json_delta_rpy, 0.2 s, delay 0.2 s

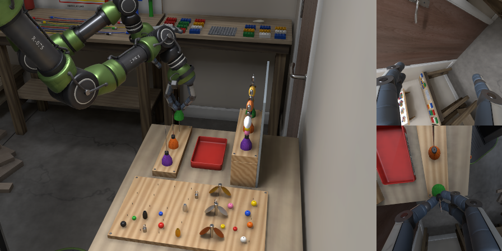R 592 -6 112, -6 4 -100, -82 56 7, 3, tips 0 -11 146, 12 11 147, -12 6 146. L 642 222 226, 83 0 -56, -56 0 -83, 126, tips 0 75 145, 12 -74 147, -12 -74 147. Base. Camera 126 -1176 826, 33 78 -53, 92 -40 -1

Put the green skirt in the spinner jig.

{"right": {"position": {"x": -0.1, "y": -0.1, "z": -7.1}, "grip": 0.00}}
